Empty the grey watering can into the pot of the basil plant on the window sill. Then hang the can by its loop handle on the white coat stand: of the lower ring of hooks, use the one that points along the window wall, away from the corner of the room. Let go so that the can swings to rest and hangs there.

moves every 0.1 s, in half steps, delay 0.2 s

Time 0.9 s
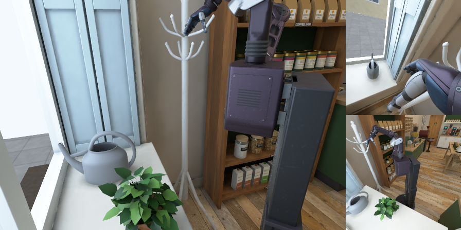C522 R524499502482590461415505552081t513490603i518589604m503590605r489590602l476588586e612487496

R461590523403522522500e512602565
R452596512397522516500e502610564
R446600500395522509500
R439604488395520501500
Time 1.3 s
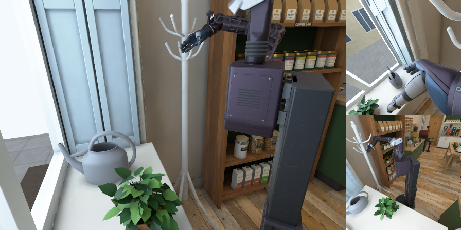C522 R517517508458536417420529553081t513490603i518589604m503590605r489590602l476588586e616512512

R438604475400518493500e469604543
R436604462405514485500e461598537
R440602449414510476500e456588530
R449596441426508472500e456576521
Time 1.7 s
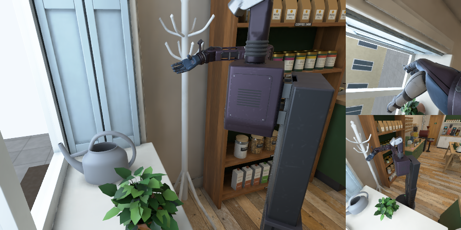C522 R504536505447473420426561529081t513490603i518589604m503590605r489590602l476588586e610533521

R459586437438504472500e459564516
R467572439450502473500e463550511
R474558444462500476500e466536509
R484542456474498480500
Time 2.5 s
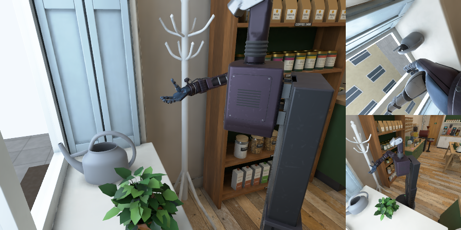C522 R491562488431447451449584480081t513490603i518589604m503590605r489590602l476588586e597551526

hold
hold
hold
R499498496
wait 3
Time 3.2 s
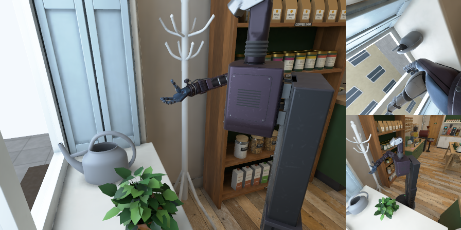C522 R491562487431447451450584480081t513490603i518589604m503590605r489590602l476588586e597551526

R491506494496502496500t500510501i500490501m500489500r500489500l500492504
R480516492490502493500t500512501i500488501m500488500r500488500l500491504
R466526486483504489500t500507500i500492500m500489500r500489500l500492504
R452536480477506483500t500505500i500496500
R440544475472508478500t500505500m500499500
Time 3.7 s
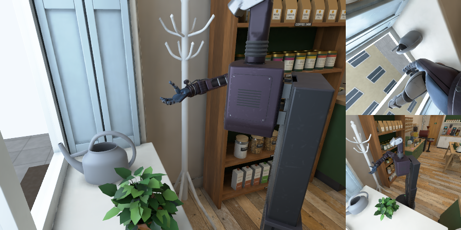C522 R489563487429447454452585478070t513498605i518580606m503581605r490581602l476581589e595553526

R435548469472508475500t500512501i500494501m500497500
R432546466472508472500t500504500i500498500m500499500
R431544462474508469500t500497500i500501500
R428542459476508468500
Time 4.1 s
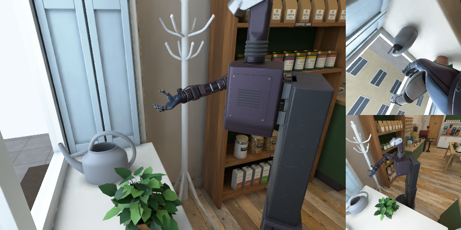C522 R477572483420450467462585464057t513506605i518575606m503576605r490576602l476578591e583561526

R428538457477506466500
R429532458480506463500t500499500
R433528459483508463500e409478486
R438524461484508462500e414474482
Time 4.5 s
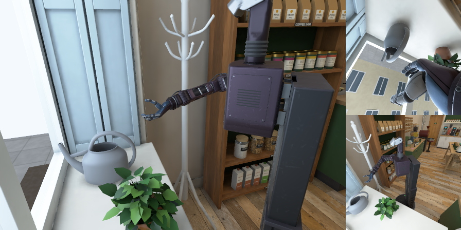C522 R462581475409464479479584450059t513503605i518576606m503575605r490576602l476578591e565564525

R442520465486508463500
R446516469487510462500
R450514471488512460500
R456510473490512462500
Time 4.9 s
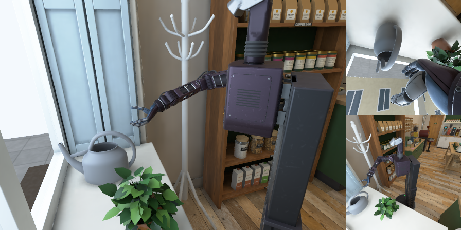C522 R449587468402486486497581441060t513503605i518576606m503575605r490576602l476578591e547559521

R463508478489514463500
R469506480489516463500
R474504483489516463500
R477504486490516465500
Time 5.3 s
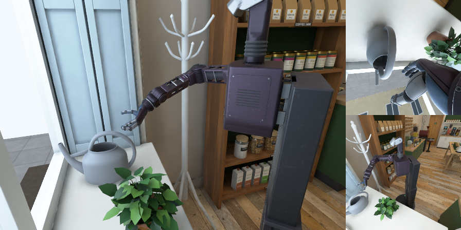C522 R439591464401512495512574434060t513503605i518576606m503575605r490576602l476578591e532548515

R480504489487518465500
R486504489487518465500
R489500492486518466500
R491500492487520468500
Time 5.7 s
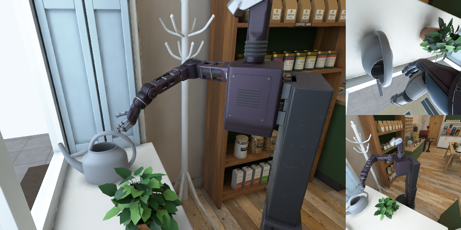C522 R435593462407537504522564426060t513503605i518576606m503575605r490576602l476578591e523541509

R493500493484520468500
R496500493483520469500
R497500494484520470500
R499500496486518475500
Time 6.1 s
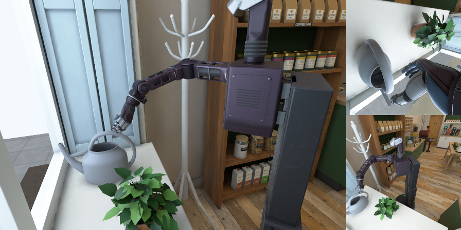C522 R433594461420558511525550417060t513503605i518576606m503575605r490576602l476578591e518541503

R500500494487516479500
R500500494490512484500
R499498496493508490500
R500498497
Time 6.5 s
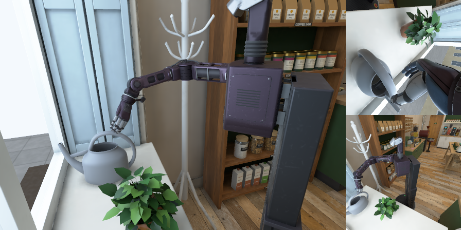C522 R433595460433573513522536409060t513503605i518576606m503575605r490576602l476578591e515542500

hold
hold
hold
hold
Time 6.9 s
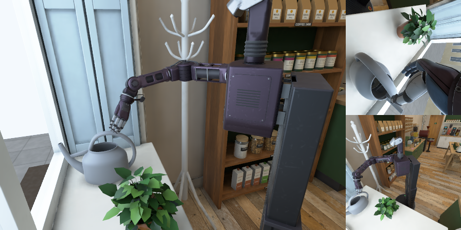C522 R433595460437577513520532407060t513503605i518576606m503575605r490576602l476578591e514542499

R493506499501502499500
R484512499
R477520497
R473526499
R472528500
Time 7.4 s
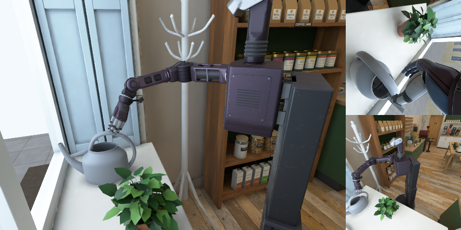C522 R430596460438577514519533407060t513503605i518576606m503575605r490576602l476578591e513543497

R473526502
R476526502
R479526502
R479522502
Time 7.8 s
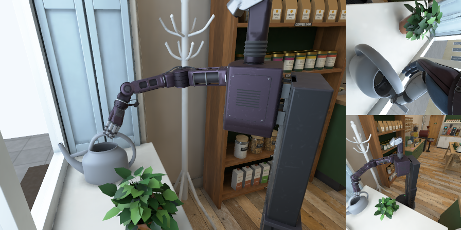C522 R425602461438577514520532407060t513503605i518576606m503575605r490576602l476578591e509548490

R483520500
R489516500
R493512499
hold
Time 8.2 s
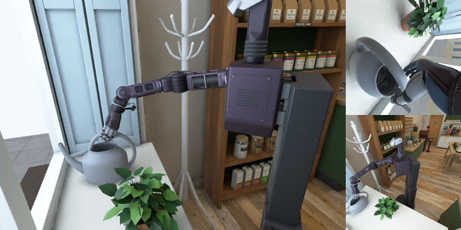C522 R421607462438577514520532407060t513503605i518576606m503575605r490576602l476578591e506552483

R500500497
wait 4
R501498499
hold
hold
hold
Rt500504500i500497500m500495500r500496500l501495501
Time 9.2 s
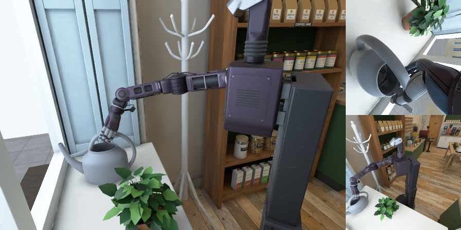C522 R420608462438577514519533407060t513503605i518576606m503575605r490576602l476578591e505554480

hold
Rt500504500i500497500m500495500r500496500l500494500
Rt500504500i500497500m500495500r500495500l500495500
Rt500504500i500497500m500495500r500495500l500495500
Ri500497500m500495500r500495500l500495500
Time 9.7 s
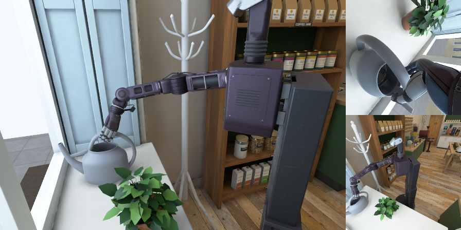C522 R420608462438577514519533407051t513507605i518572606m503570605r490572602l477571592e505554480

Rt500504500i500497500m500495500r500495500l500495500
Rt500504500i500496500m500495500r500495500l500495500
Rt500504500i500496500m500495500r500495500l500495500
Rt500504500i500495500m500495500r500494500l500495500
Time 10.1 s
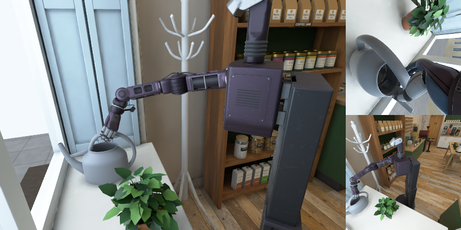C522 R420608462438577514519533407042t513512605i518569606m503563605r490565602l477564592e505554480

Rt500505500i500495500m500495500r500494500l500495500
Rt500505500i500494500m500495500r500494500l500495500
Rt500505500i500493500m500495500r500494500l500495500
Rt500505500i500493500m500495500r500499499l500495500
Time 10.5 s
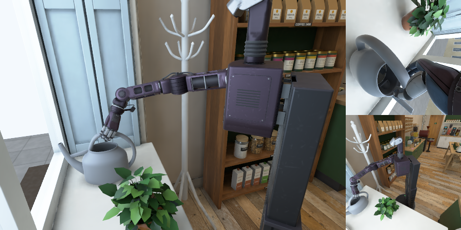C522 R420608462438577514519533407030t513517605i517562606m504557605r490558603l477558592e505554480

Rt500506500i500493500m500494500r500500499l500495500
Rt500506500i500493500m500494500l500495500
Rt500505500i500493500m500494500l500495500
Rt500501500i500493500m500494500l500495500
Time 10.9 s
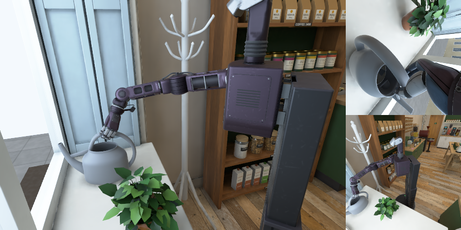C522 R420608462438577514519533407016t513523605i517554606m504550606r490557602l477552592e505554480

Ri500493499m500494499l500495500
Rt500504499m500499499l500494500
Rt501517495i500493497m500497498r500499500
Rt503529488i499488494m500494496r500497499
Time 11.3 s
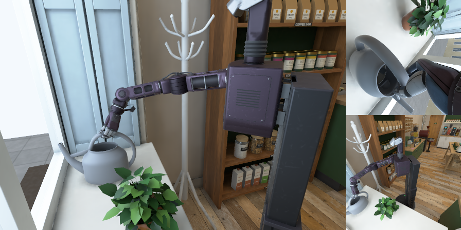C522 R420608462438577514519533407009t513524605i518546606m503544606r490557602l476545592e505554480

Rt504534483i499485492m501491495r500496499
R503496497t503529485m501491495r500494498
Rt502526487r501493498l501500500
Ri501486494
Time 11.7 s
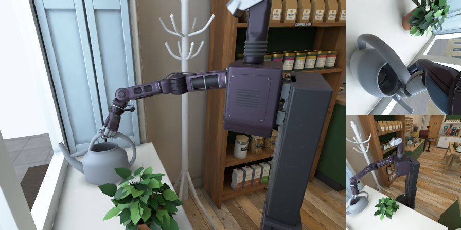C522 R420608462438577514519533408000t514532603i516543604m504542604r489557602l476542592e505554480

Rl502500500
hold
hold
hold
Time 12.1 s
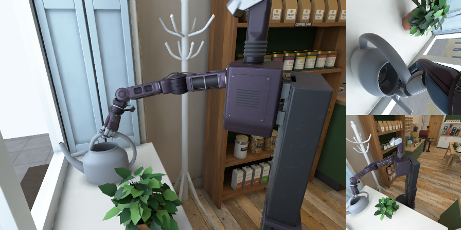C522 R420608462438577514519533408000t514533603i516543604m504542604r490556602l476541592e505554480

hold
R506494497t502524488m500494497l503499499
hold
hold
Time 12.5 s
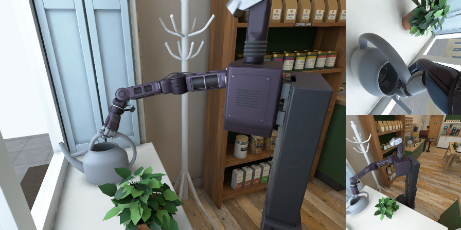C522 R420608462438577514519533408000t514532603i516543604m504542604r490556602l476541592e505554480

hold
R504490496500502500500
R506480494
R506468494500504500500
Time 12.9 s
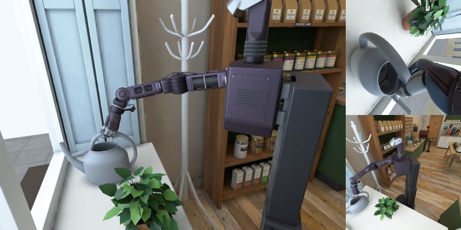C522 R420608462438577514519533408000t514532603i516543604m504542604r490556602l477541591e505553481

R507464493499508501500t501524488i500487494m499495497l499501501e504470521
R511462489499516501500
R517468486499524501500i500490496m500494497r500491497
R517478483499530501500t502523489i499492497m501493497
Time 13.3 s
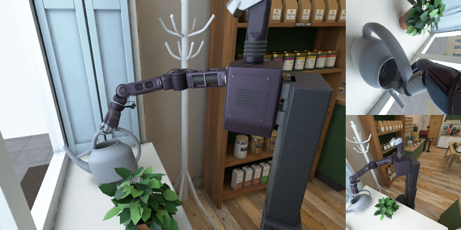C522 R421603461439577517515533407000t513534602i518541603m503542604r490557602l477541592e506550484

R518490482500532500500
R518494479500532500500i496495497l501499500
R518496479497532500500
R517496480497532500500i498493497
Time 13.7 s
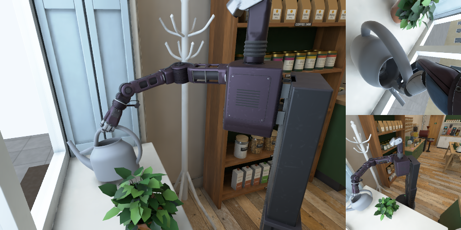C522 R424600459444577530495533406000t513534602i520540603m504541604r490558602l476542592e508542489

R514496480499534501500i499490496
R515494479499534501500i498488495r501491497
R515494479499534501500i497491496e493478484
R513494479500534500500i496495498r500490496
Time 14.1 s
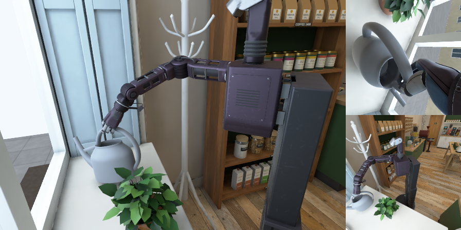C522 R427600456452577542473533409000t512534602i520540603m504541604r490558602l477541592e508536488

R511496480500534500500e491494480
R510496482500534500500t504522490i498491496e491504483
R510496482499534501500i499489494
R510496482499532501500
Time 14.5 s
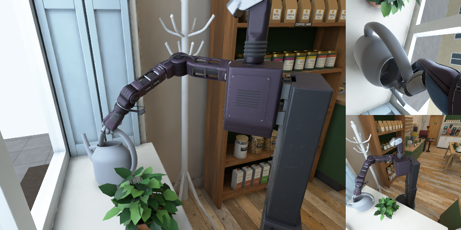C522 R429599453463577552453533418000t512534602i517541604m504541604r490557601l477541592e506532484

R510494482499532501500
R508494483500534500500t504523489i499491496r500491497l500499500e489514477
R507494484500534500500e490526482
R507498487500530500500e490528482
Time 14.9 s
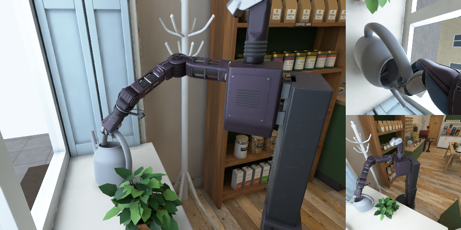C522 R431599450476577559435532431000t513534602i518541603m504541604r490557601l477540592e504532480

R506496489501526501500e493528484
R504496490501520501500e493522484
R504496493500514503500
R503496494500508503500
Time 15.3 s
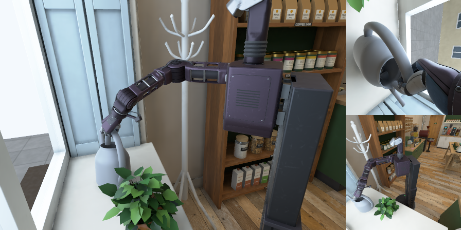C522 R432599448489577563422533446000t513535602i517541604m504541604r489557601l477540592e503538477

R504496496
hold
hold
hold
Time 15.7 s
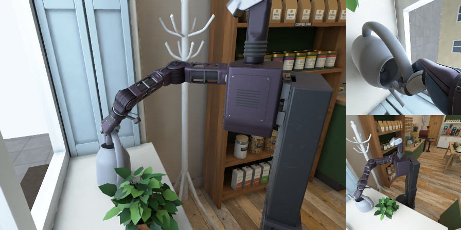C522 R433599447492577563419532450000t513535602i517541604m504540604r489558601l477540592e502539475

hold
hold
R501496499
hold
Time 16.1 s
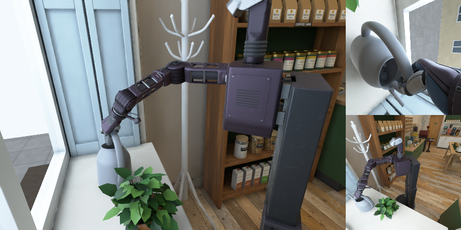C522 R433600447492577563420532450000t512535602i517541604m504540604r489558601l477540592e502539475

R501498499t504521490i499489495r501490496
hold
hold
hold
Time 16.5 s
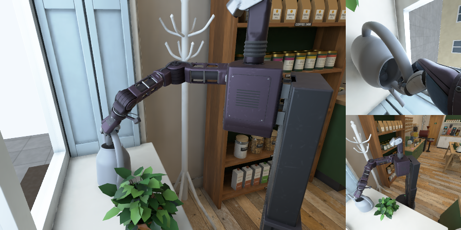C522 R433600448492577563420532450000t513535602i518541604m504540604r489558601l477540592e502539475

R501500501
R501506504
R500510508
R500512508501500501500
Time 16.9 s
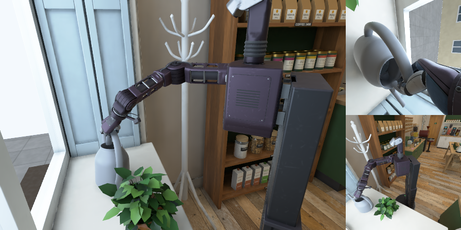C522 R432600448492577563420532450000t513535602i518541604m504540604r490557601l477540592e502540476

R500512500504498501500e500536500
R501510487510498501500e500544492
R506510477513498501500
R504508470516498501500
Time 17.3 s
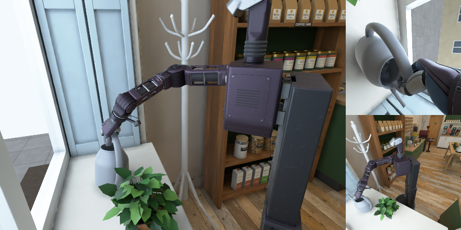C522 R432603449492576564420533450000t513535602i518541604m504540604r489557601l477539592e502543476

R504508467516498501500e494516466
R506508469514496503500e493520468
R506508472514496503500e496520470
R507510473516496501500e494522463
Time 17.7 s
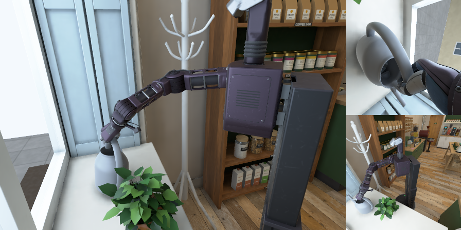C522 R432606444491569571420538453000t514535602i518541604m504540604r489557601l477539592e501548470

R506510475516498501500m500496498r501491497e496522462
R504510476513498501500e498518467
R506508480510498501500e500516477
R506506486507498501500e498516482
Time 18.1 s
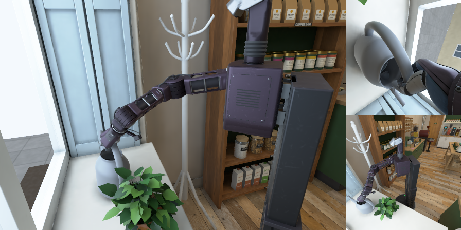C522 R433608439489562578421542455000t513535602i518541604m504540604r490557601l477540592e500553464

hold
hold
hold
R501496499
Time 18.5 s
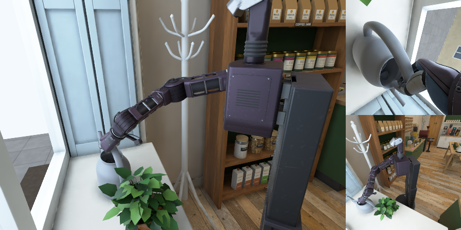C522 R433609437488558580422544456000t513535602i518541604m503540604r490557601l477540592e500556460

hold
hold
hold
R503496497
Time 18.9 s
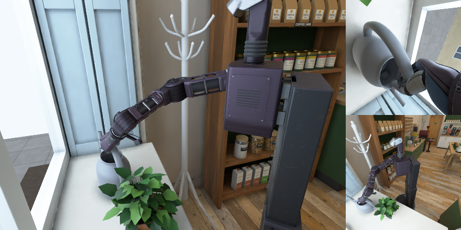C522 R433609437488558580422544456000t513535602i518541604m503540604r490557601l477540592e500556460

hold
hold
Ri499490495
R501498499500500500500t502514494i499494497m500497499r500494498
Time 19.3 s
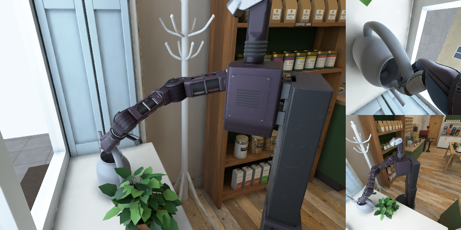C522 R433609437488558580422544456000t513535602i518541604m503540604r490557601l477540592e500555460

Rt500503499i500499500m500499500r500498499
Rt499497500i500503501m500501500r500501500l500501500
Rt500496499i500504500m500503499r500503500l499504500
Rt500495500i500507500m500507500r500505500l500506500
